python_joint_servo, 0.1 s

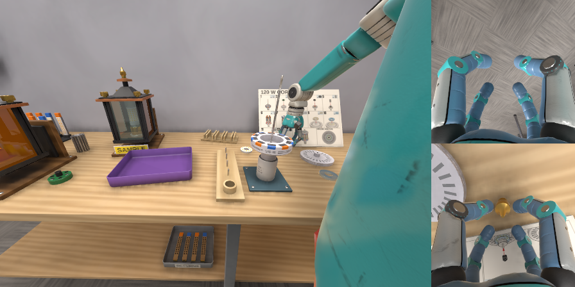R joints 38 97 -86 66 127 -50 -14, 271 -743 812, 1 0 -100, 93 -37 1, 36, tips 0 -25 123, 25 0 123, 0 25 123, -25 0 123. L joints 73 98 -43 139 -61 96 -91, 271 331 1095, 0 1 -100, -90 -44 -1, 41, tips 0 27 123, 27 0 123, 0 -27 123, -27 0 123. Torso joints 447. Base. Head -50 24. Camera 136 -70 1074, 59 -70 -41, -76 -65 0
right.servo_j([0.663, 1.696, -1.502, 1.152, 2.209, -0.872, -0.239])
right.gripper.move(0.036)
right.move_thumb(0.000, -0.025, 0.123)
right.move_index(0.025, 0.000, 0.123)
right.move_middle(0.000, 0.025, 0.123)
right.move_ring(-0.025, 0.000, 0.123)
left.servo_j([1.275, 1.715, -0.752, 2.426, -1.071, 1.679, -1.588])
left.gripper.move(0.041)
left.move_thumb(0.000, 0.027, 0.123)
left.move_index(0.027, 0.000, 0.123)
left.move_middle(0.000, -0.027, 0.123)
left.move_ring(-0.027, 0.000, 0.123)
torso.move(0.447)
base.move(0.000, 0.000, 0.000)
head.move(-0.870, 0.422)

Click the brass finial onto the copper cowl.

right.servo_j([0.635, 1.655, -1.498, 1.106, 2.226, -0.855, -0.263])
right.gripper.move(0.027)
right.move_thumb(0.000, -0.020, 0.123)
right.move_index(0.020, 0.000, 0.123)
right.move_middle(0.000, 0.021, 0.123)
right.move_ring(-0.020, 0.000, 0.123)
left.move_middle(0.000, -0.028, 0.124)
head.move(-0.868, 0.422)
